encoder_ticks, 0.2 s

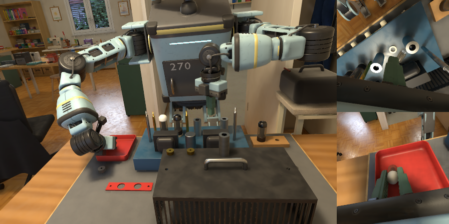R joints 111 40 -127 74 124 -99 25, 373 -345 224, -82 -1 -57, -1 100 -1, 20. L joints 114 27 -93 125 86 -88 52, 361 69 349, 0 0 -100, 71 70 0, 0. Torso joints 412. Base. Camera 1102 20 691, -90 -14 -41, -11 99 -9
3307,2501,598,2894,3463,917,2328,20,3345,2354,994,3465,3032,1042,2641,0,412,0,0,2048

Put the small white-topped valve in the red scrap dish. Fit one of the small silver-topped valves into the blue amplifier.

3307,2501,598,2895,3463,918,2329,0,3345,2354,994,3465,3032,1043,2641,0,413,0,0,2048
